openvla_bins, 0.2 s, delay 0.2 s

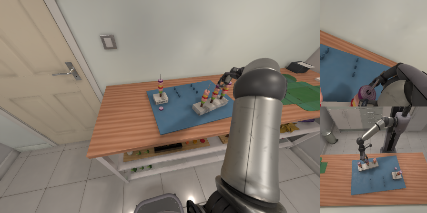R 346 -124 621, -37 61 70, 13 -71 69, 12, tips 12 23 104, 13 56 105, 5 38 53, -8 36 47. Base. Camera 546, 0 -70 -72

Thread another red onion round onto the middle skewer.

128 128 128 128 128 128 0 124 110 134 126 146 134 128 128 128 128 128 128 128 128 128
